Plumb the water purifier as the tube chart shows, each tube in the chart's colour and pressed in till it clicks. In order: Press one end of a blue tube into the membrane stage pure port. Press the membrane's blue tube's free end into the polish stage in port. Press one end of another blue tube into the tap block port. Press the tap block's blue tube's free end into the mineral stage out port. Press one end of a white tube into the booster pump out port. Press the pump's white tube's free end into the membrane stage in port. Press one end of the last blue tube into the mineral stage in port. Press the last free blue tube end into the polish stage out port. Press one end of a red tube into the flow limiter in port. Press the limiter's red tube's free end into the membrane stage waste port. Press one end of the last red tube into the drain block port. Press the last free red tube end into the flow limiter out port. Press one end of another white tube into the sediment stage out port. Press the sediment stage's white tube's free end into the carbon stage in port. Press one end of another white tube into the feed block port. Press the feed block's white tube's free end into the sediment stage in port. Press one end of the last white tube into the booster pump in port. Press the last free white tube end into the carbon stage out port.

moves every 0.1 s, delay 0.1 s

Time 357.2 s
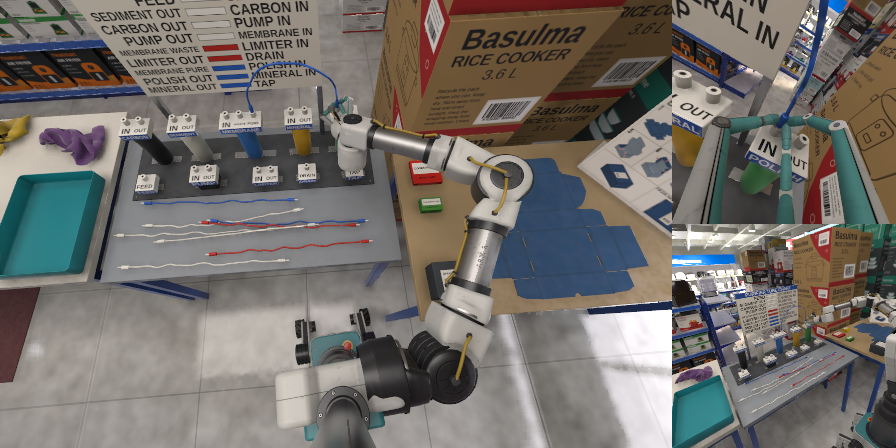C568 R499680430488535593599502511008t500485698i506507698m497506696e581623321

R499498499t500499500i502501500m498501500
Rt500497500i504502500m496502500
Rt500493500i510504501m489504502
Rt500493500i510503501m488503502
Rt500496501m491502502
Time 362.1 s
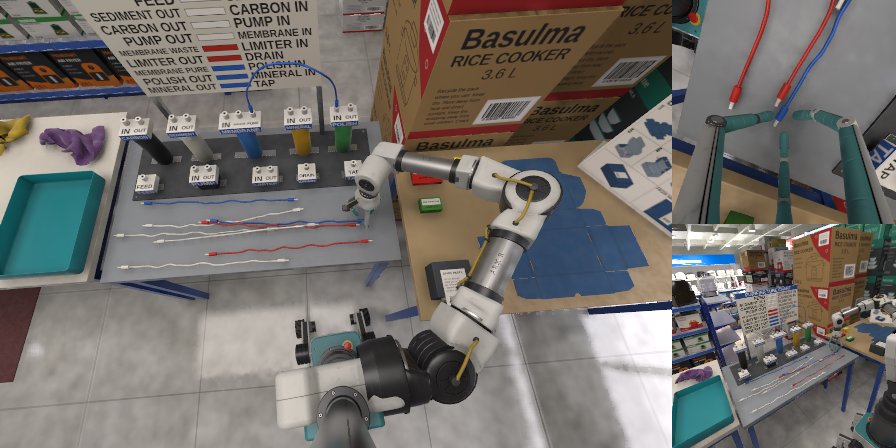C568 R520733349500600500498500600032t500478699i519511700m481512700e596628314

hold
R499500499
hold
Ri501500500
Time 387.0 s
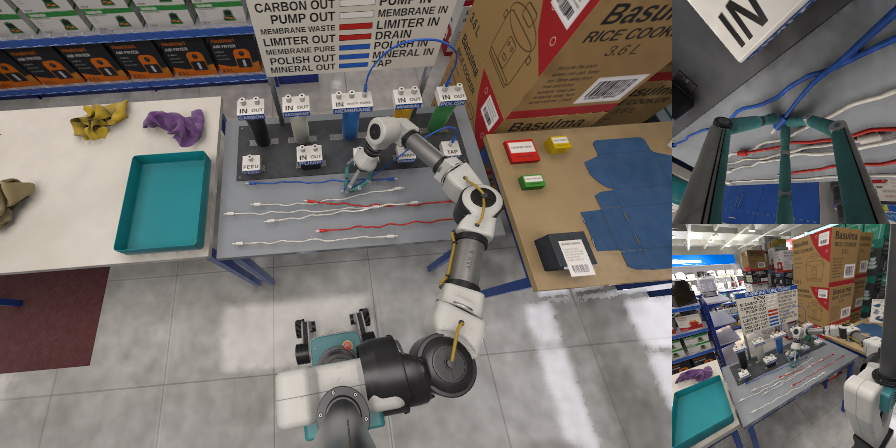C568 R508736379463590478552500414006t500486699i505506697m495505697e585657322

R504504502489500520500i494481494m506487496
R502503501492500515500
Rt500521492i496481495m505487496
hold
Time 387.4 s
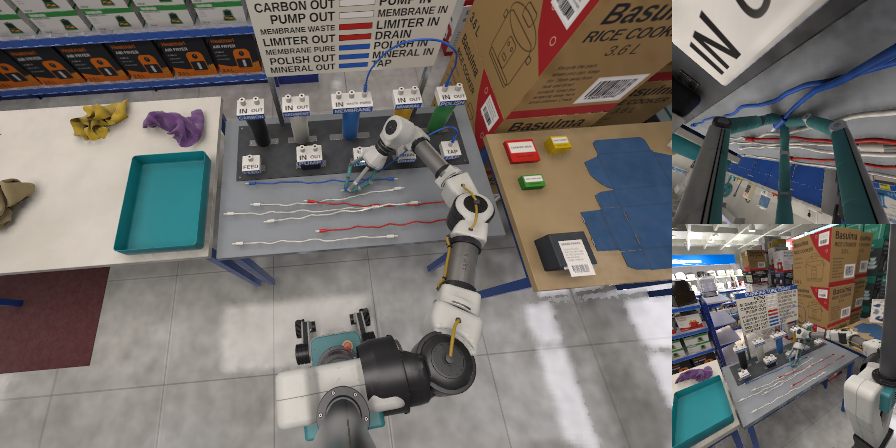C568 R508736379446578468552500414006t500485699i504506696m495504697e583666321

hold
Ri497481495m504487496
hold
R499492498502500499500t500537482i485475488m516479489
R498475498507499498500t500545476i476469481m526474482e513482498
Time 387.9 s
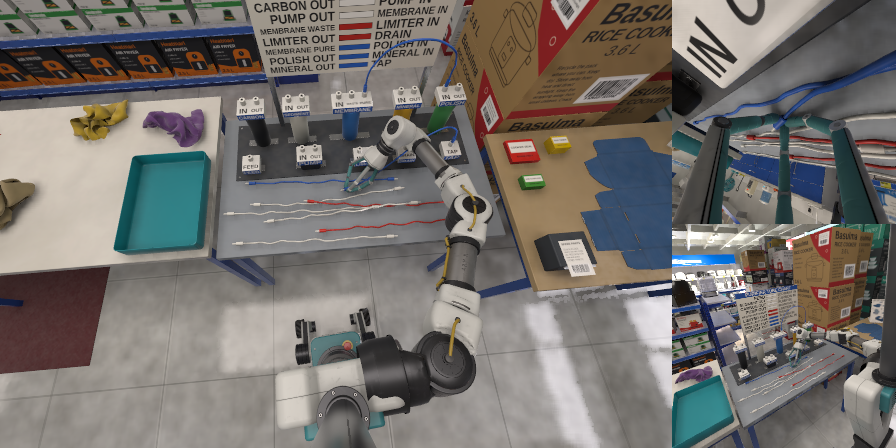C568 R508736379445577467552501414006t500485699i504505696m495504697e583667321

R500456498513498496500t500546475i475468480m526473481
R505442500518496495500t500539481
R512442504521495494500m524472482
R519449510522494494500i476467481
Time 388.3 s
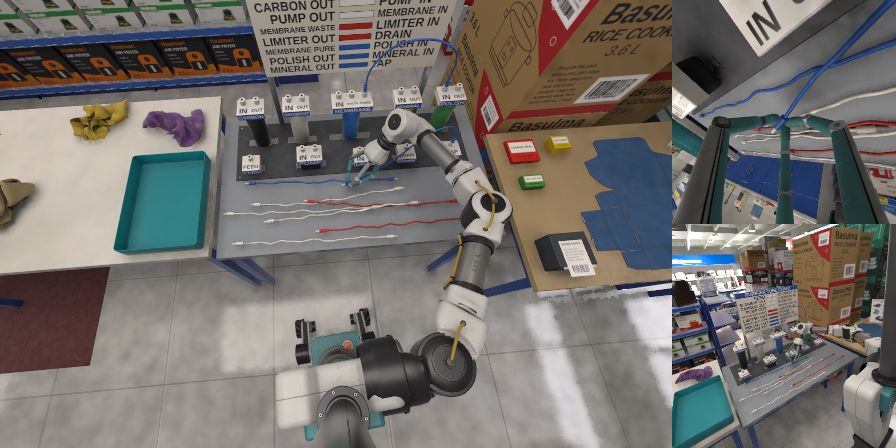C568 R509724380449583478554511417005t500486698i504505696m496505696e590659319

R524457514522494493500i477467481m523472483
R528462516522494493500
R529464518522494492500t500540480i478467481m522472483
R530465518523494492500m521473484
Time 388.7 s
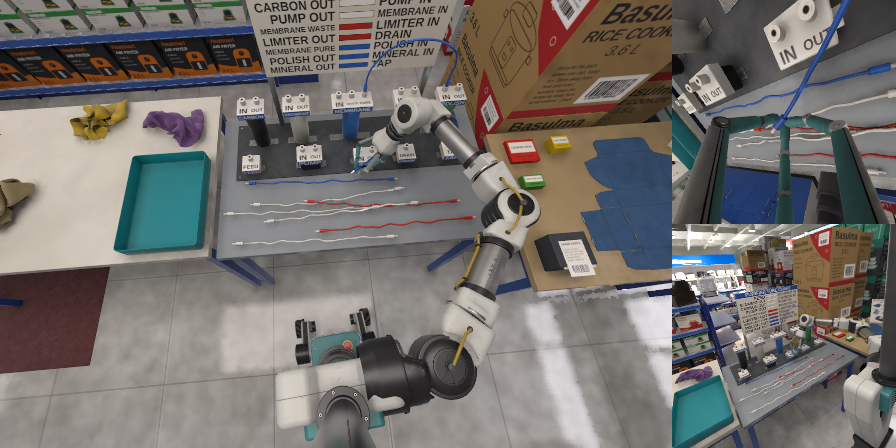C568 R518710386457590497561527425004t500486698i504505696m496504696e598649315

R530465518522494491500
R530465518522494490500i479467482m520472484
R529466518522494489500
R529466518522494489500
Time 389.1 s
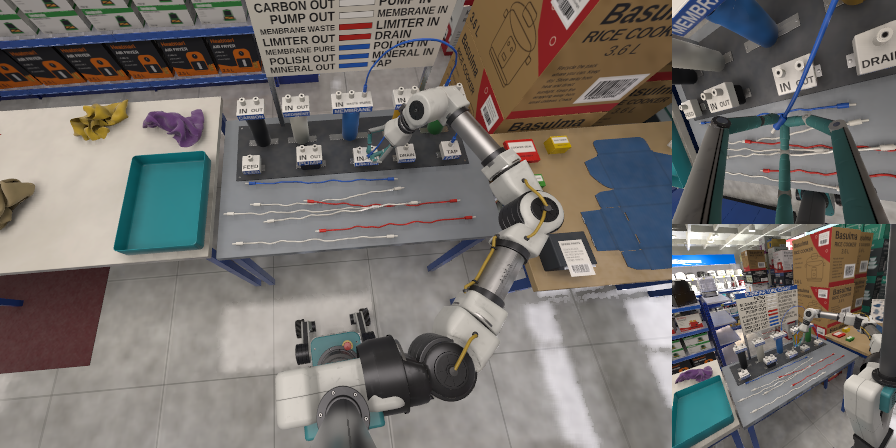C568 R529699394466592517569537438004t500485698i505504696m496504696e605642310

R529466518522494488500i479468483m519471485e515483485
R529466518521494488500
R529467518521494487500
R529468518521494487500t500542480i479469483m518471485
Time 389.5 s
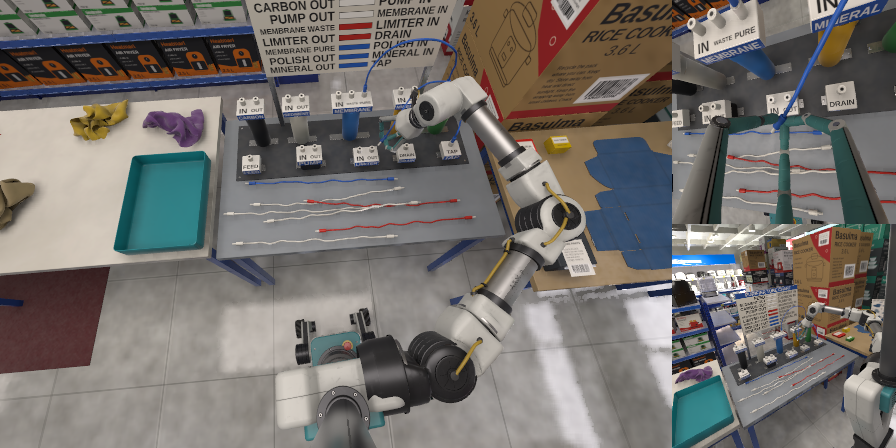C568 R539688402476589538578541453004t500485698i505504696m496503696e610636305

R530468518521494487500
R529468518520495487500
R529468518520495486500
R529468518520495485500
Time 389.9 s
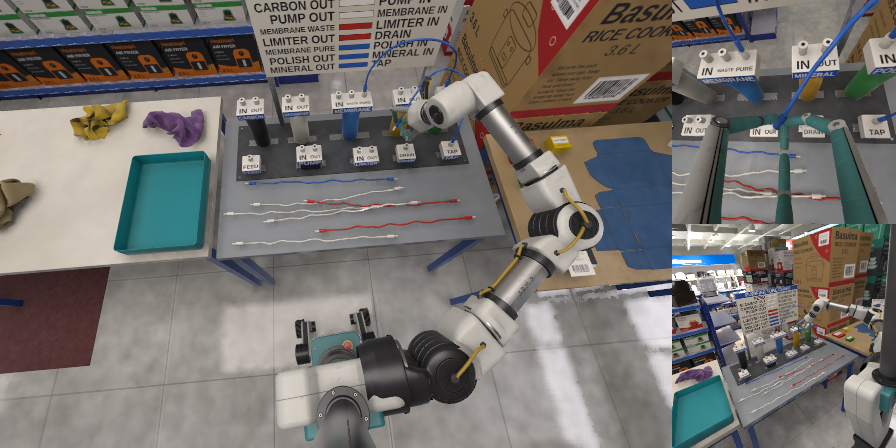C568 R550678410485581557587538468004t500485698i505504696m496503696e614633300

R528471521520496485500
R526474524520496485500
R522480530519496484500
R518486536519497484500
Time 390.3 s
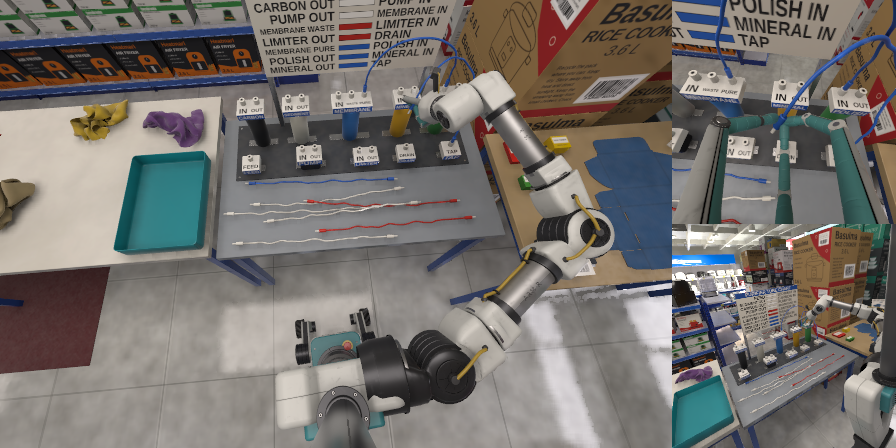C568 R560668419495568573594528481004t500485698i505504696m496503696e618632296

R513493543519497483500e492500509
R509501550519498483500
R506506554519498483500
R504509555518499484500
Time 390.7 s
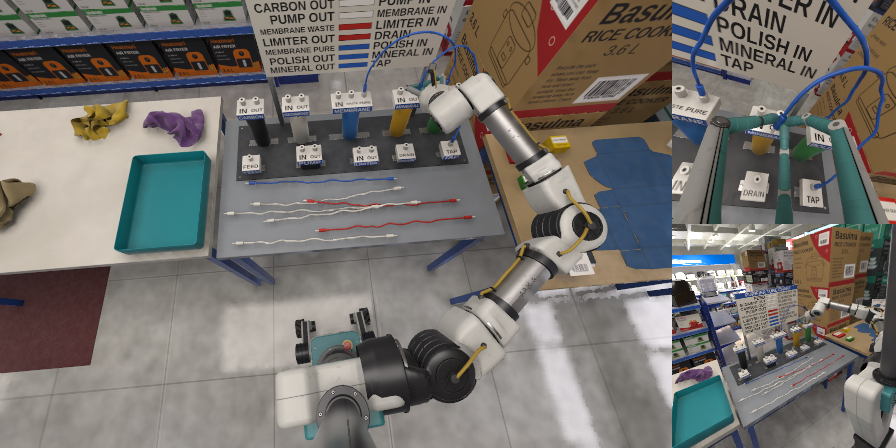C568 R565666435504551586598513488004t500485698i505504696m496503696e615633299

R502512546515499487500
R500515529510499491500
R500514513
R500509503
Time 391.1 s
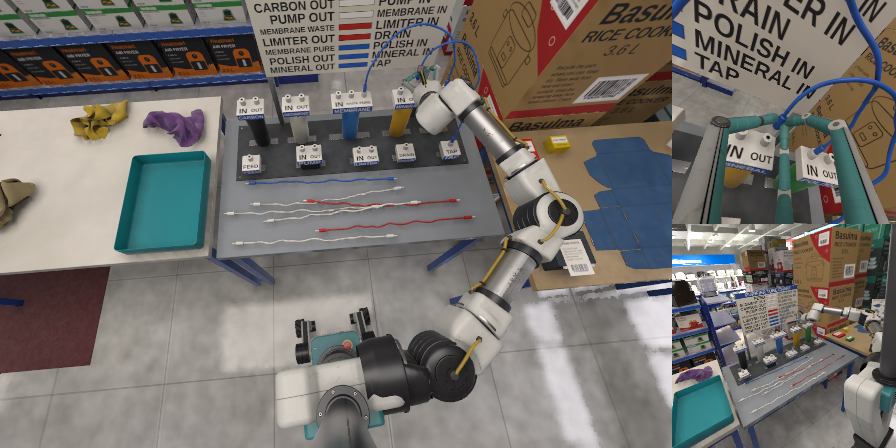C568 R567669450509537592600500491004t500485698i505504696m496503696e609636306

hold
hold
hold
Rt500543479m517471485
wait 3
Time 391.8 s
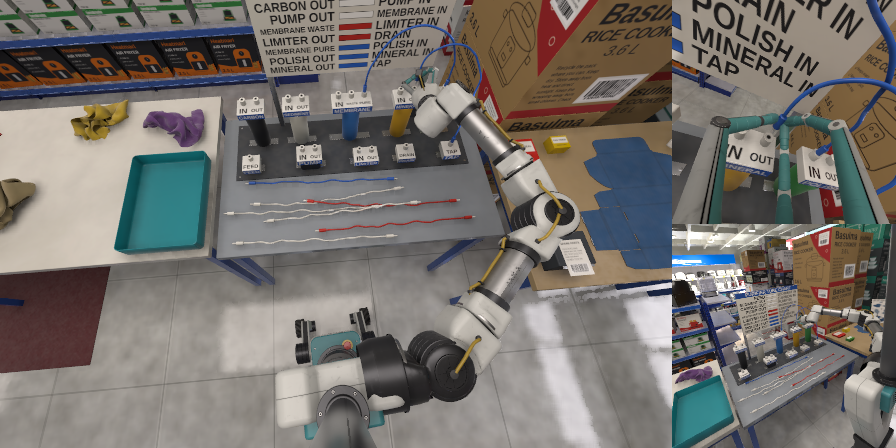C568 R567671450509536593600500491004t500485698i504504696m496503696e608637307

R498497498
hold
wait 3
R500504498505499497500
R500509497509499495500
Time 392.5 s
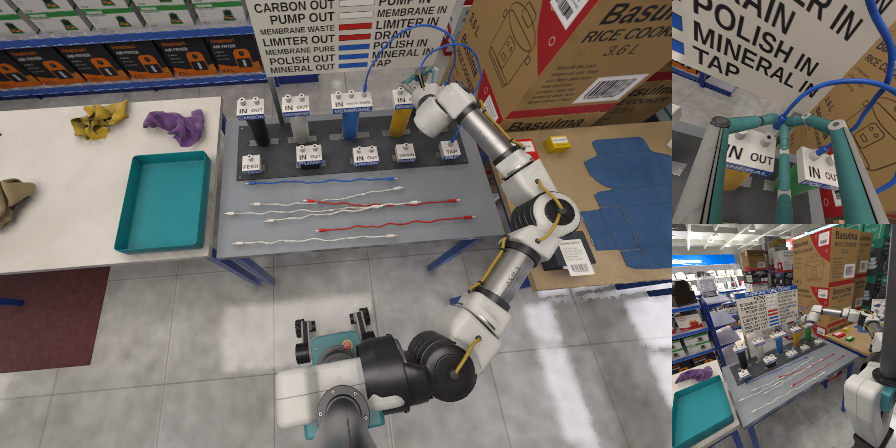C568 R567671450509536593600500491004t500485698i504504696m496503696e608637307

R500513496509499495500
R499512498
R499508500
R499506502
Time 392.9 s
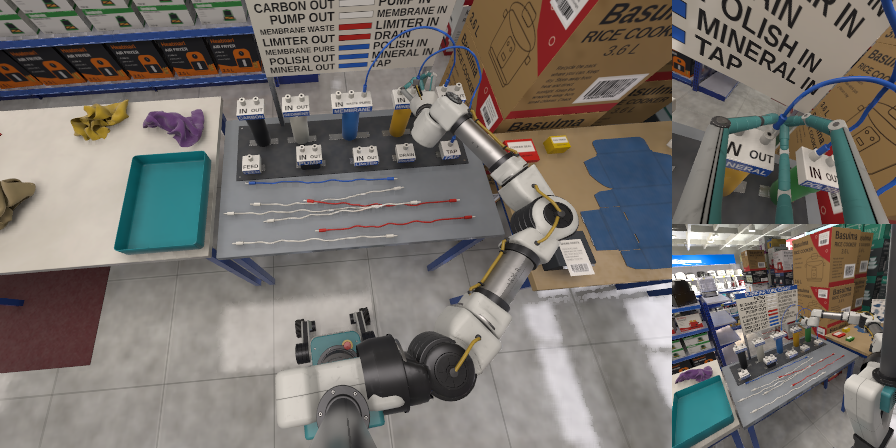C568 R567674450509528596600496492004t500485698i504504696m496503696e610640306

R499505501
R499504499
hold
R500502498
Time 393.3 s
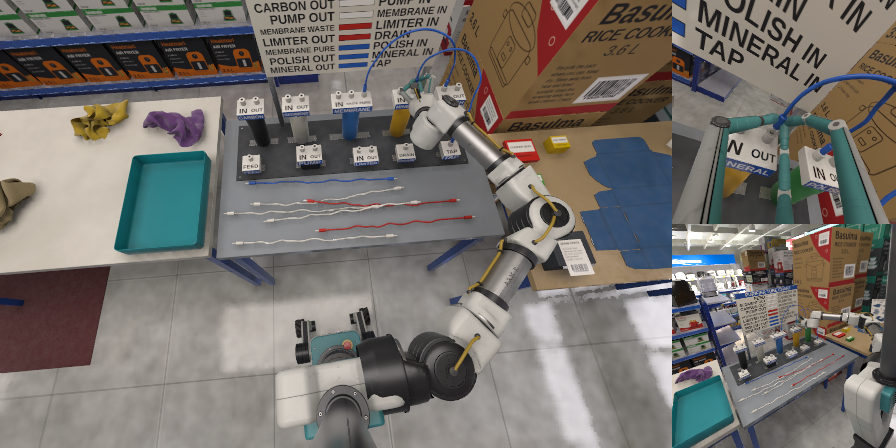C568 R567676451509527596600496492004t500485698i505504696m496503696e609642306

hold
hold
R500504499497500500500
R501507499494500500500t500543478m516471486e497496503
